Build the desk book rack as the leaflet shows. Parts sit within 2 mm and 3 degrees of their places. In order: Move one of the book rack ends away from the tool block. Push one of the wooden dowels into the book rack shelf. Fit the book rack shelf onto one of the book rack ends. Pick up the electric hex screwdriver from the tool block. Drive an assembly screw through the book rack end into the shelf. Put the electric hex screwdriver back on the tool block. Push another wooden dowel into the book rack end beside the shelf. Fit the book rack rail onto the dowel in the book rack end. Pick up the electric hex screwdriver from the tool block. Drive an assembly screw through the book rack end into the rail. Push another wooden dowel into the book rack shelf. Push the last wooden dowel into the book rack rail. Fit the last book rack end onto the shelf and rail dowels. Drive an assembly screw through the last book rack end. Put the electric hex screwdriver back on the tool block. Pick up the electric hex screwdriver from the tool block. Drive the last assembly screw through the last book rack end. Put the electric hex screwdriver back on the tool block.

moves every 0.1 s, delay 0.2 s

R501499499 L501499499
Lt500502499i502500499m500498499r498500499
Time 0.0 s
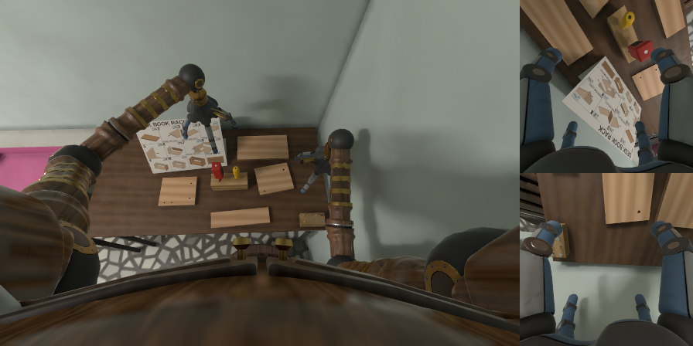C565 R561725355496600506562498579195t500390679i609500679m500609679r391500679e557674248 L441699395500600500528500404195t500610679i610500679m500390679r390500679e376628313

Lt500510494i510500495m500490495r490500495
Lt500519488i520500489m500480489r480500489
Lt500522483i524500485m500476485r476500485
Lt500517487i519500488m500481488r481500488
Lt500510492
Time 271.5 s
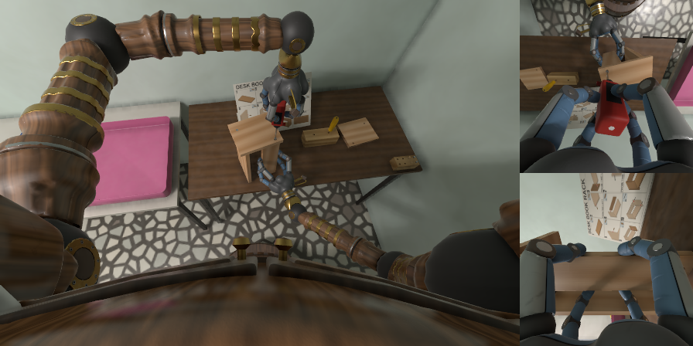C565 R508733374459500591435570471101t500438677i552488676m492559677r441509677e593668251 L514648375497600506441503419032t500526675i517490674m483474676r466510678e413575356

Rt498532490 Li466510472m518545468r552490464
Rt498532490 L500508498
Rt498532490 L500508498
Rt498532490 L501508498i469512474m521544468r553488464
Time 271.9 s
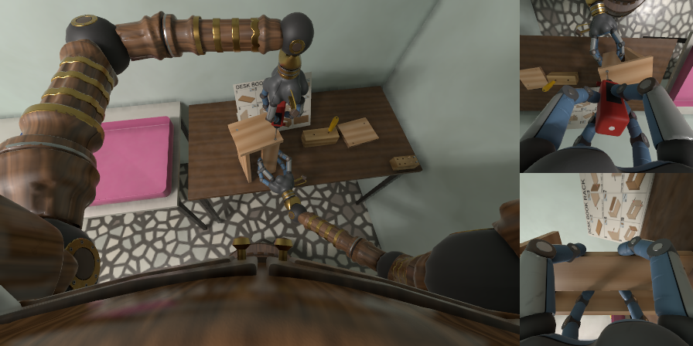C565 R508733374459500591435570471101t500438677i552488676m492559677r441509677e593668251 L514649375497600506441503419031t500525675i514488672m479475675r465512678e413576356

Rt498532490 L501508498i471514476m524544469r554486464
Rt498532490r546467478 L501508498
Rt498532490 Li472515476m526544468r554484464
Rt498532490 L501508498
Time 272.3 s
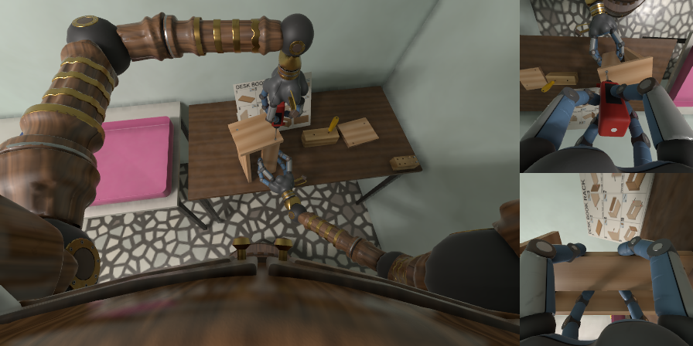C565 R508733374460500591434570471101t500438677i552488676m492559677r441509677e593668251 L514650375497600506441503419030t500525675i513487672m477475675r465513678e413576356

Rt498532490 L501508498
Rt498532490 Li470513475m523544469r554487464
Rt498532490
Rt498532490i466536484
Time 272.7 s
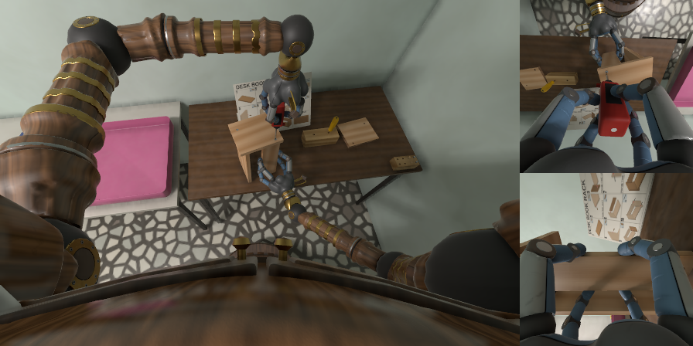C565 R509733375460500592434570471101t500438677i552488676m492559677r441509677e593668251 L514650375497600506441503419030t500525675i513487672m477475675r465513678e413576356

Rt498532490
Rt498532490 Lt500475484i476517479m530543469r554482464
Rt498532490
Rt498532490 L501506498500505498500
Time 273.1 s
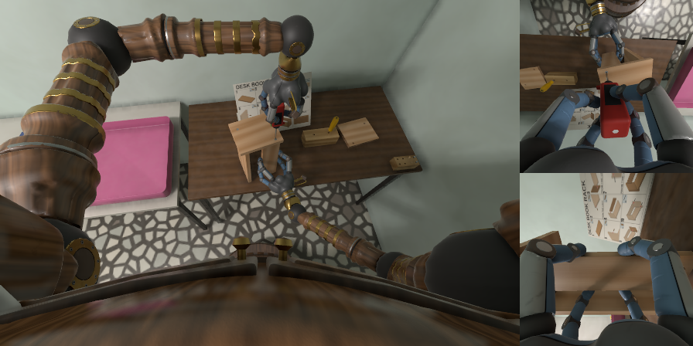C565 R509733374460500592434570472101t500438677i552488675m492559677r441509677e593668250 L514650375497600505443503418028t500523674i510484670m472476674r465516678e414576355

Rt498532490 L501506498500502498500i476518479m531543468r554481464
Rt498532490 L501506498500500498500
Rt498532490 L501506499500499497500
Rt498532490 L501506499499499497500
Rt498532490 Lt499474484i475519479m532544468r555481463
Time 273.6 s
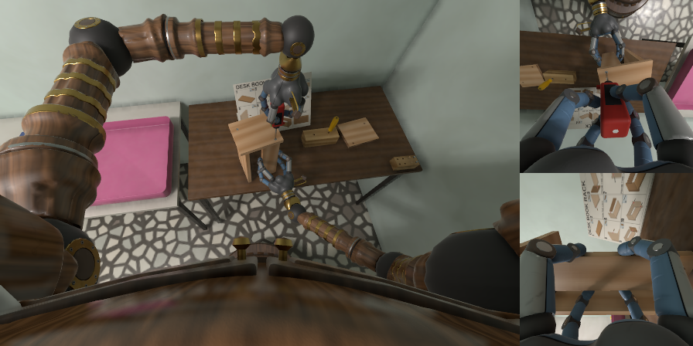C565 R508733375460500592434570472101t500438677i552488675m492559677r441509677e593668251 L514650375496600506447503416028t500523674i510485670m472476674r464515678e414577355

Rt498532490 L501506498500503498500
Rt498532490
Rt498532490
Rt498532490 L501506499
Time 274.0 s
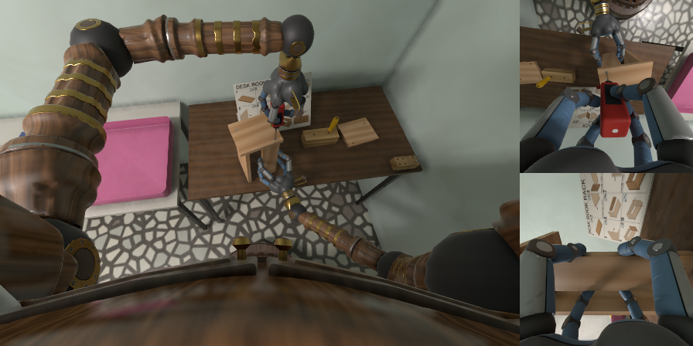C565 R508733374459500591435570471101t500438677i552488675m492559677r441509677e593668251 L514650375496600505449503414028t500523674i510485670m473476674r464515678e414577355

Rt498532490 Lt499474484i475520479m533544468r555480463
Rt498532490
Rt498532490 L501506499500501497500
Rt498532490 L501506499500499497500t499474484r555479463
Rt498532490 L501506499500499498500t499474484i475520479m534544468
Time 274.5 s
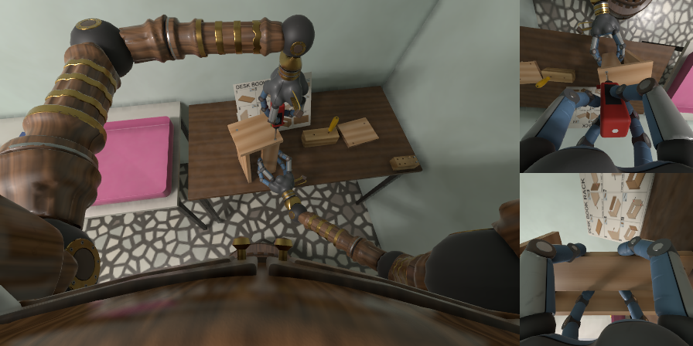C565 R508733374459500591435570471101t500438677i552488675m492559677r441509677e594668251 L514650375496600505449502414028t500524674i510485670m473476674r464515678e414577355

Rt498532490 L501506499500499498500t499473483m533544467
Rt498532490 Lt499473483i474520478
Rt498532490 Lt499473483
Rt498532490 Lt498473483
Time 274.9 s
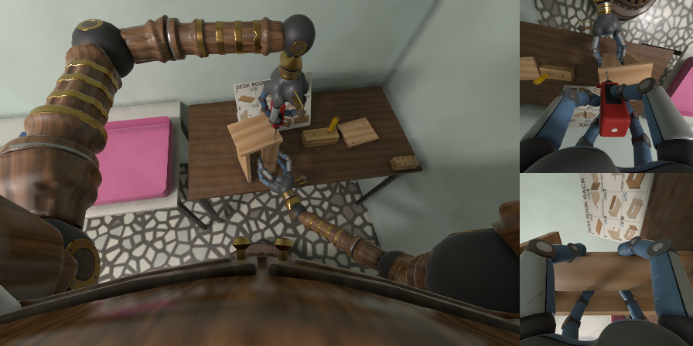C565 R508733374458500591435570470101t500438677i552488675m492559677r441509677e594668251 L514650375496600505455502411029t500524675i512486671m475475675r465514678e414578355

Rt498532490 Lt498473483
Rt498532490 Lt498473483
Rt498532490 Lt498473483r555479463
Rt498532490 L501506498500502498500t498473483m532544467
Rt498532490 L501506499500500498500t498473483i474520478
Rt498532490 L501507499500498498500t498473482m532544466r555479462
Rt498532490 L500507499500497498500t498473482i473520477
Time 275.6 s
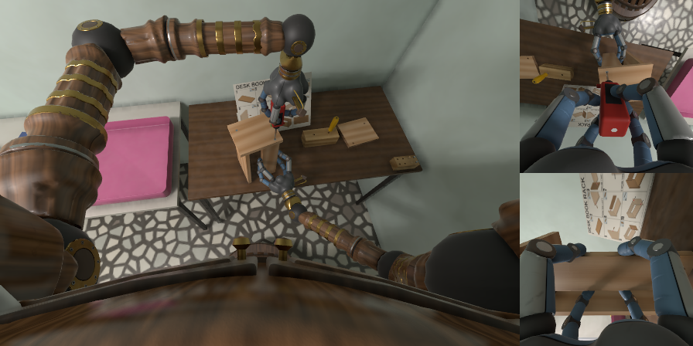C565 R508733374458500591435570470101t500438677i552488675m492559677r441509677e594668251 L514650375496600505457503410029t500524675i512487672m476475675r465514678e415578356

Rt498532490 L500507499500497498500t500473483i471513475m523544468r554487464e495506498
Rt498532490 L500507499500499498500e495505498
Rt498532490 Le497504499
Rt498532490
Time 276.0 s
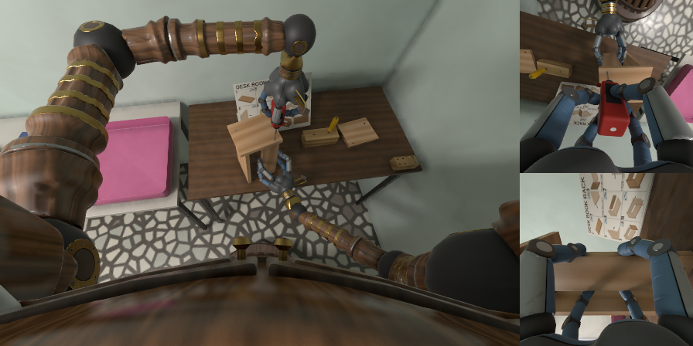C565 R508733374458500591435570470101t500438677i552488675m492559677r441509677e594668251 L514650376496600505463503407030t500525675i514488672m478475675r465513678e415578356

Rt498532490
Rt498532490
Rt498532490
Rt498532490 L500507498500499497500
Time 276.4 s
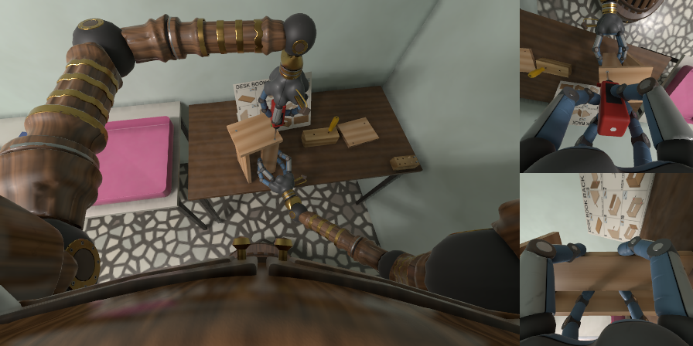C565 R508732374457500590435570470101t500438677i552488675m492559677r441509677e594668252 L514650376495600505463503407030t500525675i514488672m478475675r465513678e415577356

Rt498532490 L500507498500497497500
Rt498532490 L500507499500498498500
Rt498532490
Rt498532490
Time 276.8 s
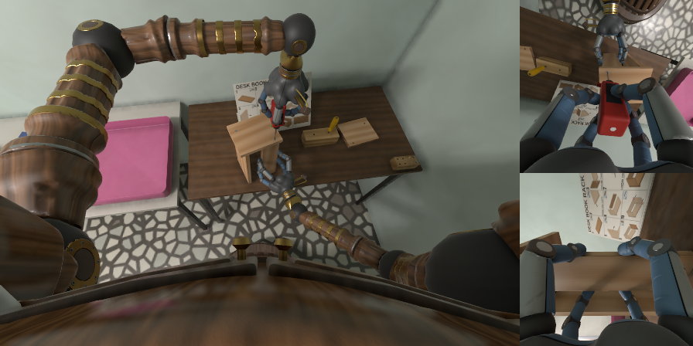C565 R508732374457500590435570469101t500438677i552488676m492559677r441509677e595668252 L514650376496600505467503406030t500525675i514488672m478475675r465513678e415578356

Rt498532490
Rt498532490
Rt498532490 L500504499
Rt498532490 L500501499
Rt498532490 L500497498
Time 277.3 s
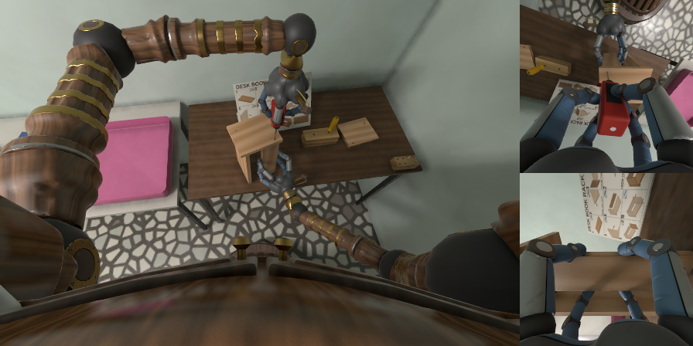C565 R508732374457500590435570469101t500438677i552488676m492559677r441509677e595667252 L514650376496600505467503406031t500525675i514488672m478475676r465513678e415578356

Rt498532490 L499492498
Rt498532490 L499486498
Rt498532490 L499481498t500471481i468510473
Rt498532490 L498483498i465508471m515544467r552491464e500490501
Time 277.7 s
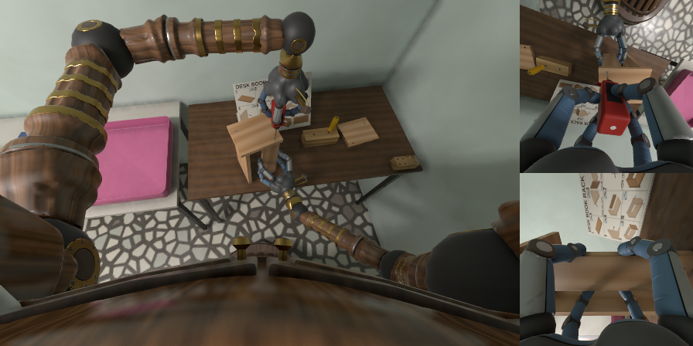C565 R508732373457500590435570469101t500438677i552488676m492559677r441509677e595667250 L514647375497600505467503406032t500526676i517491673m483475676r466510679e414577355

Rt498532490 L498487498e500491501
Rt498532490 L499492499
Rt498532490 Li464506471m512544467r552493465
Rt498532490
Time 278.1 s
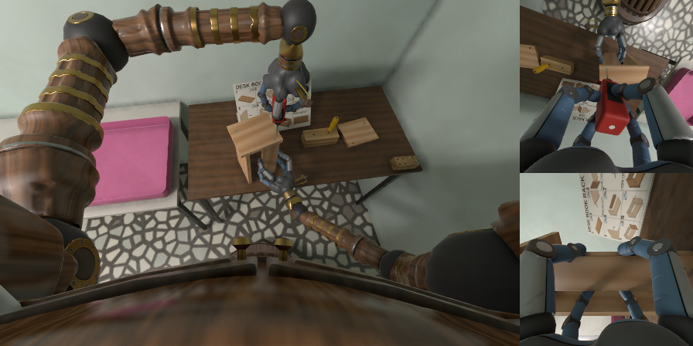C565 R508732374457500590435570469101t500438677i552488676m492559677r441509677e595667251 L514642375497600505466504406032t500526676i517491674m484474677r466510679e413574355

Rt498532490
Rt498532490
Rt498532490 Lt501470481i465505471m511544467r552494465
Rt498532490
Rt498532490
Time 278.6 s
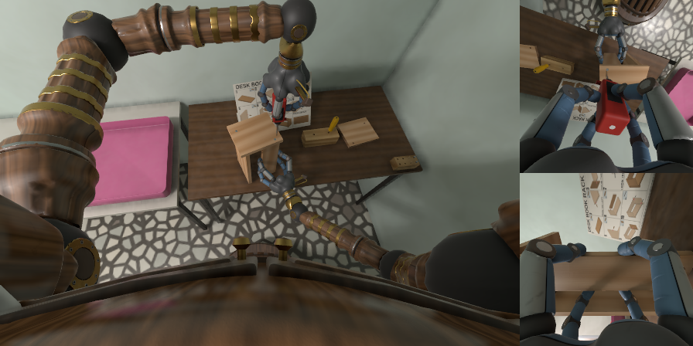C565 R508732374457500590435570469101t500438677i552488676m492559677r441509677e595667251 L514642375497600505466504406032t500526676i517491673m483474677r466510679e413574355

Rt498532490
Rt498532490 Lt501470481i466505472r552495464
Rt498532490
Rt498532490 Lt501470480i466504472m511544467
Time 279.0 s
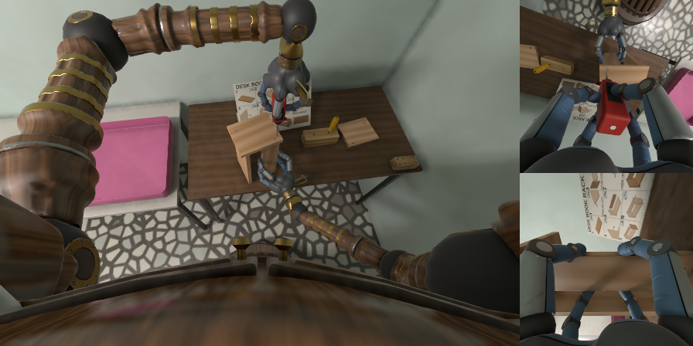C565 R508732374457500590435570469101t500438677i552488676m492559677r441509677e595667251 L514642375497600505466504406032t500526676i517490673m482474676r466511679e413574355

R499499499500500500500t498532490 Lt501470480r552495464
Rt498532490 Lt501471481i467504473
Rt498532490i465536484 Lt501471481
Rt498532490 Lt501471481
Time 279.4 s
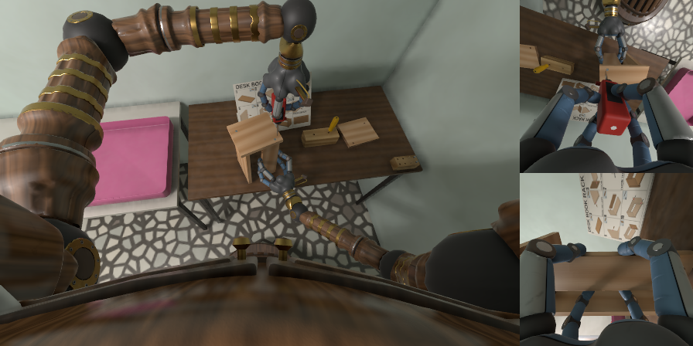C565 R508732374457500590435569469101t500438677i552488676m493559677r442510677e595667251 L514642375497600505466504406031t500526676i515489672m481475676r466512679e413574355

R499499499500500500500t498532490 Lt501471481i468505474
Rt498532490 Lt501471481r552495464
Rt498532490 Lt502471481m512543468
Rt498532490r544466479 Lt502471481
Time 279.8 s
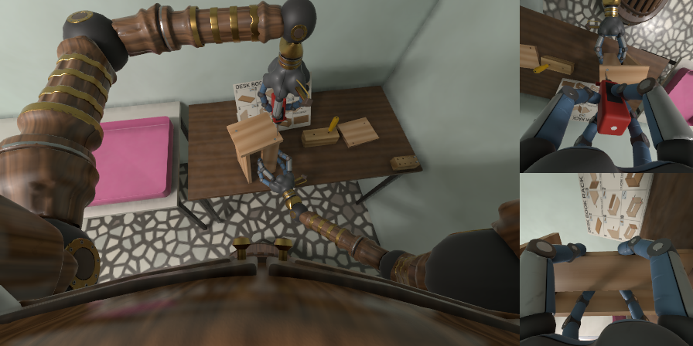C565 R508732374457500590434569469101t500438677i553488676m494559677r442510677e595667251 L514642375497600505466504406031t500526676i515489672m480475676r466512679e413574355

Rt499523494i472526490m520463487r536476487 L499496498t502471481
R500500498501500498500t499507499i492504499m504490498r511494498 L497490498t502471481
R500501498502500497500t500499500i500500501m500501500r499500500 L492484498t502471481i469505475r553495464
R500501498t500499500i501500500m501501500 L477484496501500501500t502471481
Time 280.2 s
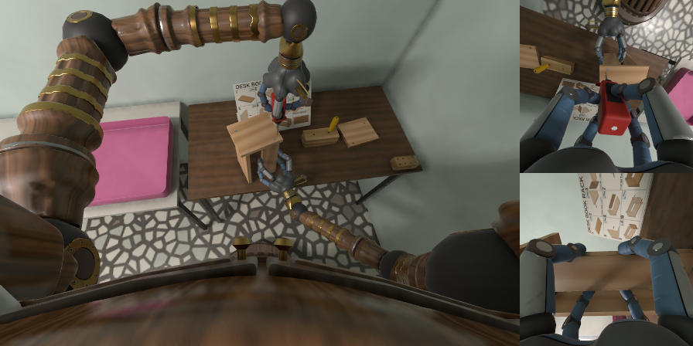C565 R508732374457500590435569469103t500437678i553488676m493559678r442510677e595667250 L513640375497600505466504406031t500526676i515489672m480475676r466512679e412573355

Rt500499500i502501500m503502500r499500500 L461488495t502471481e467492492
Rt500499500i503501500m503502500r499500500 L451491493502500501500t502471481e455493487
Rt500495500i510504501m504506501r493497501 L447494493502500501500t502471481e452498483
R499499499500501499500t500488501i520508502m505514501r485495501 L446496493502500501500t502471481m513543469e452499480
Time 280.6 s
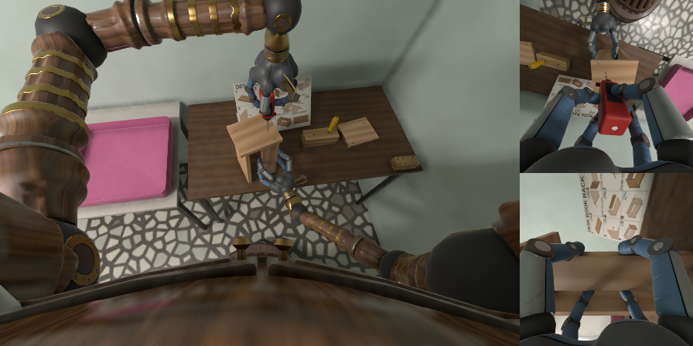C565 R508733373457500590436570470110t500434678i556487677m493563678r438510677e595668251 L496635373496600508466506406031t500526676i515489672m479475676r466513679e398570351

R499500499t500480501i522509502m506521501r482492501 L447498493502500501500t502471481e455499478
Rt500486500i517507501m504515500r486493500 L448499493502500502500t502471481e456498476
R501499497t500496500i509505500m502506500 L448500493502500502500t502471481r553495463e457499473
R504499491t500502500r497498500 L448502493502500502500t502471481i470505476e457499470
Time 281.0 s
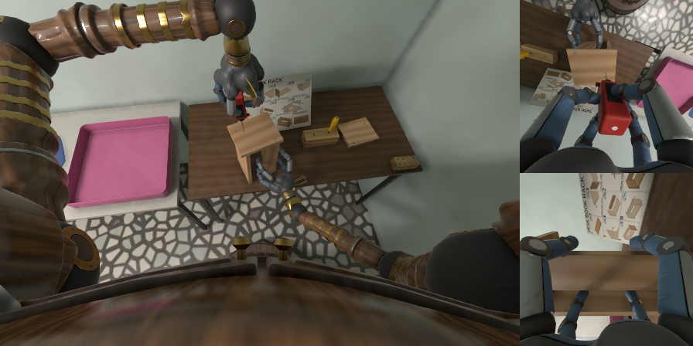C565 R508733374458501591436571470146t500416679i577497679m499581679r421502679e594668250 L476635371496599511466509406031t500526676i515489672m479475676r466513679e377569341

R507499484t500503500 L449503492502499502500t502471481e459499468
R509498477501501500500m501500500 L449503492502499502500t502471481e460500465
R507499472501502500500t500505500i496501500m501497500r504499500 L449505492502500501500t502471480e463502462
R495501469502505500500t500510500i491501500m500491500r510499500 L449507493502500501500t502471480e465501460
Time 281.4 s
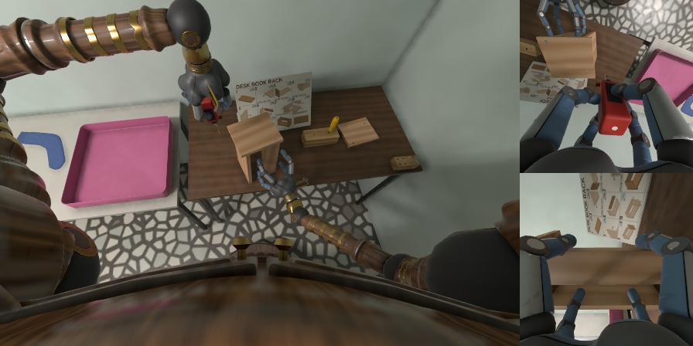C565 R511733367459501591436571470144t500418679i581499679m500582679r418501679e598666247 L452637368494599514466511407031t500526676i515489672m479475675r466513679e358570325

R481500468503506501500t500511500i488500500m500488500r512500500 L449508493502500502500t502471481e466501458
R470492475501502505500t500508500i488500500m500488500r512500500 L449510493502500502500t502471481e471502458
R465484483499497508500t500506500i488500500m500488500r512500500 L450511494502500502500t502471481e473502457
R464477489498495503500t500509500i488500500m500488500r512500500 L451512494502500501500t502471481i470506477e476503455
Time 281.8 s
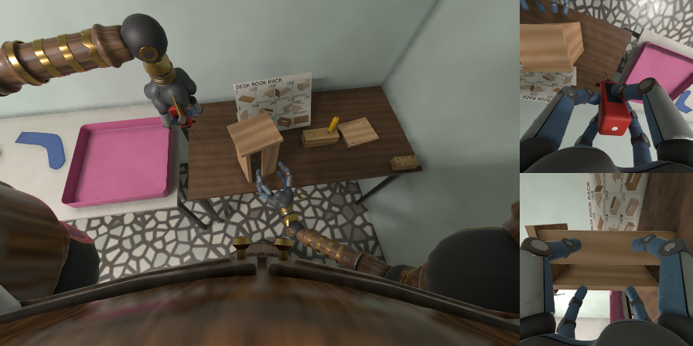C565 R503731354463497593431568475119t500430679i568500679m500569679r432500679e595668241 L426642366492598518465514407031t500525676i514488672m479475675r466513679e342571306

R468474492499496497500t500511500i488500500m500488500r512500500 L452513493502500501500t502471481e478505453
R476478493500498495500t500512500i488500500m500488500r512500500 L453513492502500502500t502471481e481503455
R485486495501499496500t500512500i488500500m500488500r512500500 L453514492502499502500t502471481i471506477e484504456
R494493498t500512500i488500500m500488500r512500500 L455515493502499502500t502471481e487506458
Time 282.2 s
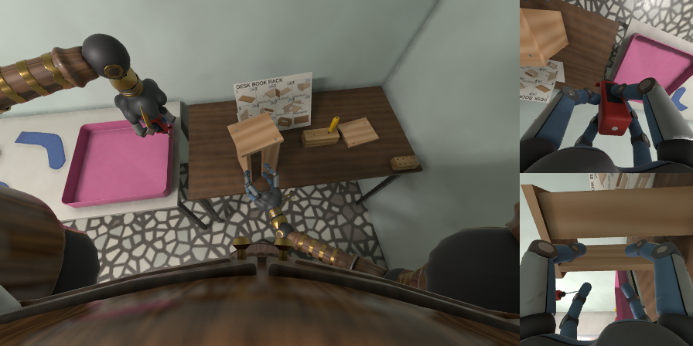C565 R491722351459500591435570471095t500442679i555500679m500556679r445500679e594668238 L407648364491598520465516408031t500525676i514488672m479475675r466513679e332573284

R499497499t500512500i488500500m500488500r512500500 L461514495503500501500t502471481e491504463
Rt500512500i488500500m500488500r512500500 L472511496502500501500t502471481e494502474
Rt500511500i495500500m500493500r505500500 L483506496t502471480e497502485
Rt500505500i495500500m500494500r505500500 L493501498t502471480e499499495
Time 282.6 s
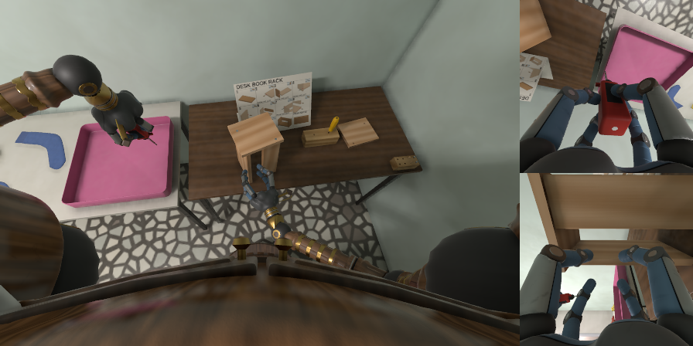C565 R489720351459500591436571471064t500458679i540500679m500541679r459500679e594668238 L389655362490597523465519408031t500525676i514488672m479475675r466513679e328575268

Ri498500499m500498499r502500499 Lt502471480e500499500
Rt500508497i485500495m500486495r515500495 Lt502471481i471507477r554494462
Rt500502500i498500500m500498500r502500500 Lt502471481
Rt500507497i491500496m500490496r509500496 Lt502471480
